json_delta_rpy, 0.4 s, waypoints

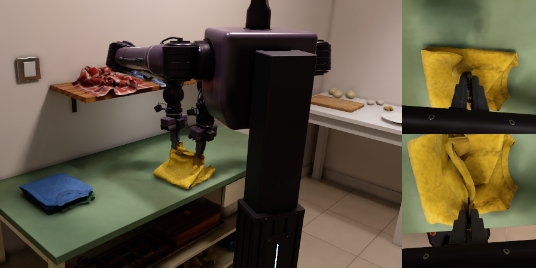R 371 39 892, 14 7 -99, 44 -90 0, 6. L 478 104 897, -8 -4 -100, 45 -89 0, 5. Base. Camera -1006 586 1492, 88 -35 -33, -36 -93 4

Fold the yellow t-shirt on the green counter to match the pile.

{"right": {"position": {"x": 3.0, "y": -4.8, "z": -6.7}, "rotation": {"roll": 1.7, "pitch": 0.7, "yaw": 0.0}, "grip": 0.04}, "left": {"position": {"x": 5.7, "y": -7.9, "z": -6.9}, "rotation": {"roll": 1.2, "pitch": 0.4, "yaw": 0.0}, "grip": 0.02}, "base": {"forward": 0.0, "left": 0.1, "turn_left": 0.0}}
